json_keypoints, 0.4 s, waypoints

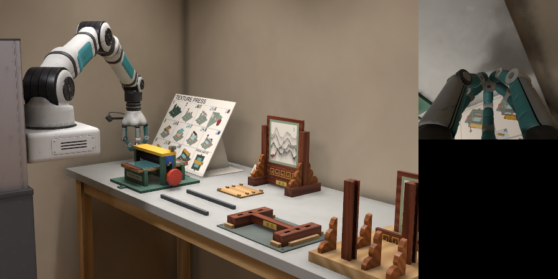R 559 482 68, 0 0 -100, 99 13 0, 19, tips 0 -15 147, 16 -5 146, 12 15 147, -11 15 147, -16 -5 147. Base. Camera -465 -1582 494, 55 82 -17, 83 -56 0
{"arm": {"points": [558.8, 481.7, 188.0, 539.4, 479.6, 68.0, 578.4, 484.8, 68.1], "thumb": [0.0, -15.0, 147.2], "index": [16.2, -4.7, 146.1], "middle": [11.5, 15.3, 146.9], "ring": [-11.1, 15.2, 147.1], "little": [-15.9, -5.2, 146.6]}, "base": [0.0, 0.0, 0.000]}

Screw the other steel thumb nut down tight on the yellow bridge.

{"arm": {"points": [540.8, 439.9, 233.7, 532.3, 431.3, 113.7, 548.7, 449.7, 113.7], "thumb": [0.0, 1.3, 137.9], "index": [-3.7, -0.4, 134.1], "middle": [-4.5, -1.7, 132.9], "ring": [2.3, -3.8, 133.9], "little": [3.1, 4.8, 133.6]}, "base": [0.0, -0.1, 0.000]}
